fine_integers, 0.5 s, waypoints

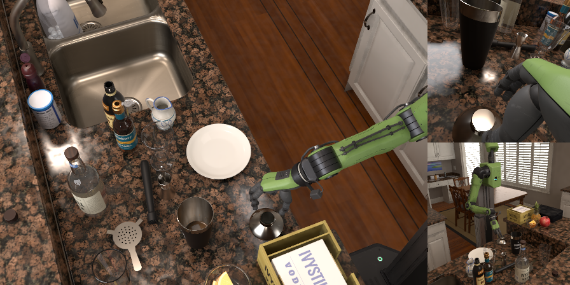R 441 -264 993, 22 22 -95, 79 -61 3, 57, tips 15 11 124, 24 83 125, 6 83 125, -10 40 66. Camera 788 259 2318, -18 -50 -85, -93 36 -1
44117,-26351,99276,-26904,-13283,-4517,5748,1520,1070,12416,2383,8299,12530,605,8338,12513,-999,4024,6594

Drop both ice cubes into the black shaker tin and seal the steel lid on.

44979,-25099,95672,-26511,-13948,-4455,5784,1530,1041,12417,2389,8335,12549,607,8320,12510,-997,4024,6603
